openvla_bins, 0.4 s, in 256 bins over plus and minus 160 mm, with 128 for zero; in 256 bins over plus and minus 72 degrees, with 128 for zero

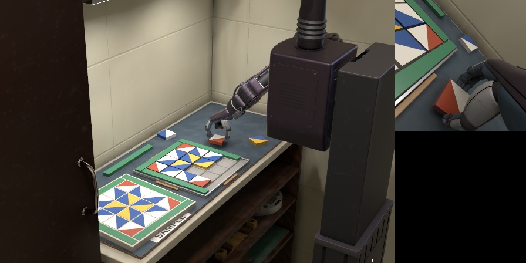R 71 22 2048, -2 90 44, -89 -22 39, 43, tips 13 12 104, 20 67 105, 5 67 105, -8 33 51, -17 33 47. Base. Camera 933, 1 -90 -43

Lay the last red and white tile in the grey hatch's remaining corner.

133 123 93 127 96 108 88 128 128 128 128 128 128 128 129 129 128 128 126 128 128 127 128 128 128
